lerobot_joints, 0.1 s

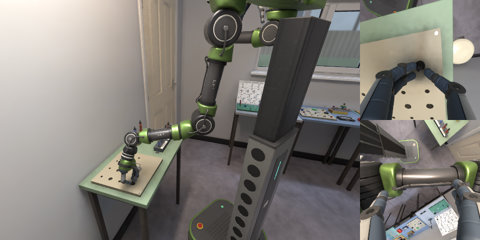R joints 3 81 130 2 110 -1, 250 -231 1642, 0 0 -100, 100 0 0, 126, tips 0 -75 146, 12 74 147, -12 74 147. L joints 51 0 78 -32 -63 -111, 301 553 867, 4 -10 -99, -32 94 -10, 15, tips 0 16 146, 12 -16 147, -12 -15 147. Torso joints 833. Base. Camera -365 775 1537, 70 -57 -43, -63 -78 2
{"right_j1.pos": 2.7, "right_j2.pos": 80.6, "right_j3.pos": 129.6, "right_j4.pos": 1.8, "right_j5.pos": 109.8, "right_j6.pos": -1.4, "right_grip.pos": 100, "right_thumb_x.pos": 0.0, "right_thumb_y.pos": -74.8, "right_thumb_z.pos": 145.6, "right_index_x.pos": 11.5, "right_index_y.pos": 73.6, "right_index_z.pos": 146.7, "right_middle_x.pos": -11.5, "right_middle_y.pos": 73.6, "right_middle_z.pos": 146.7, "left_j1.pos": 50.9, "left_j2.pos": 0.5, "left_j3.pos": 78.5, "left_j4.pos": -31.9, "left_j5.pos": -63.0, "left_j6.pos": -111.1, "left_grip.pos": 12, "left_thumb_x.pos": 0.0, "left_thumb_y.pos": 16.4, "left_thumb_z.pos": 145.6, "left_index_x.pos": 11.5, "left_index_y.pos": -15.5, "left_index_z.pos": 146.7, "left_middle_x.pos": -11.5, "left_middle_y.pos": -14.9, "left_middle_z.pos": 146.9, "t1.pos": 832.7, "forward.pos": 0.0, "left.pos": 0.0, "turn_left.pos": 0.0}

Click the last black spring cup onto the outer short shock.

{"right_j1.pos": 2.7, "right_j2.pos": 80.6, "right_j3.pos": 129.6, "right_j4.pos": 1.8, "right_j5.pos": 109.8, "right_j6.pos": -1.4, "right_grip.pos": 100, "right_thumb_x.pos": 0.0, "right_thumb_y.pos": -74.8, "right_thumb_z.pos": 145.6, "right_index_x.pos": 11.5, "right_index_y.pos": 73.6, "right_index_z.pos": 146.8, "right_middle_x.pos": -11.5, "right_middle_y.pos": 73.6, "right_middle_z.pos": 146.8, "left_j1.pos": 50.9, "left_j2.pos": 0.6, "left_j3.pos": 78.0, "left_j4.pos": -32.0, "left_j5.pos": -62.7, "left_j6.pos": -110.9, "left_grip.pos": 3, "left_thumb_x.pos": 0.0, "left_thumb_y.pos": 11.4, "left_thumb_z.pos": 145.6, "left_index_x.pos": 11.5, "left_index_y.pos": -10.5, "left_index_z.pos": 146.7, "left_middle_x.pos": -11.5, "left_middle_y.pos": -8.9, "left_middle_z.pos": 146.9, "t1.pos": 832.7, "forward.pos": 0.0, "left.pos": -0.1, "turn_left.pos": 0.0}
